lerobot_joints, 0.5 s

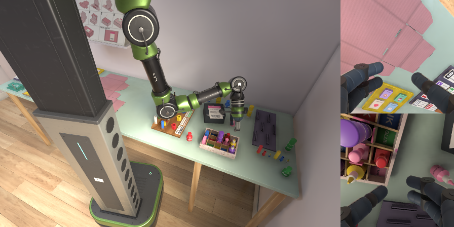R joints 72 6 105 -37 -106 -88, 166 -650 104, 12 -14 -98, 99 13 10, 26, tips 0 -22 146, 12 21 147, -12 21 147. L joints 18 -8 131 -50 -101 -108, 378 428 194, 17 23 -96, -28 94 17, 39, tips 0 29 145, 12 -27 146, -12 -27 146. Torso joints 651. Base. Camera -541 -443 792, 73 15 -67, 19 -98 -1
{"right_j1.pos": 71.8, "right_j2.pos": 6.0, "right_j3.pos": 104.9, "right_j4.pos": -36.7, "right_j5.pos": -106.4, "right_j6.pos": -88.0, "right_grip.pos": 21, "right_thumb_x.pos": 0.0, "right_thumb_y.pos": -22.3, "right_thumb_z.pos": 145.6, "right_index_x.pos": 11.5, "right_index_y.pos": 21.0, "right_index_z.pos": 146.9, "right_middle_x.pos": -11.5, "right_middle_y.pos": 21.2, "right_middle_z.pos": 146.9, "left_j1.pos": 18.0, "left_j2.pos": -7.6, "left_j3.pos": 131.5, "left_j4.pos": -50.4, "left_j5.pos": -100.8, "left_j6.pos": -108.3, "left_grip.pos": 31, "left_thumb_x.pos": 0.0, "left_thumb_y.pos": 28.7, "left_thumb_z.pos": 145.2, "left_index_x.pos": 11.5, "left_index_y.pos": -27.4, "left_index_z.pos": 146.1, "left_middle_x.pos": -11.5, "left_middle_y.pos": -27.4, "left_middle_z.pos": 146.1, "t1.pos": 651.4, "forward.pos": 0.0, "left.pos": 0.0, "turn_left.pos": 0.0}

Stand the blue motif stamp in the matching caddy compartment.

{"right_j1.pos": 63.0, "right_j2.pos": 11.1, "right_j3.pos": 99.6, "right_j4.pos": -24.9, "right_j5.pos": -107.3, "right_j6.pos": -36.0, "right_grip.pos": 21, "right_thumb_x.pos": 0.0, "right_thumb_y.pos": -22.4, "right_thumb_z.pos": 145.6, "right_index_x.pos": 11.5, "right_index_y.pos": 21.2, "right_index_z.pos": 146.9, "right_middle_x.pos": -11.5, "right_middle_y.pos": 21.9, "right_middle_z.pos": 147.1, "left_j1.pos": 18.0, "left_j2.pos": -7.6, "left_j3.pos": 131.4, "left_j4.pos": -50.3, "left_j5.pos": -100.8, "left_j6.pos": -108.3, "left_grip.pos": 31, "left_thumb_x.pos": 0.0, "left_thumb_y.pos": 29.0, "left_thumb_z.pos": 145.3, "left_index_x.pos": 11.5, "left_index_y.pos": -27.8, "left_index_z.pos": 146.2, "left_middle_x.pos": -11.5, "left_middle_y.pos": -27.8, "left_middle_z.pos": 146.2, "t1.pos": 651.4, "forward.pos": -0.1, "left.pos": 0.0, "turn_left.pos": 0.0}
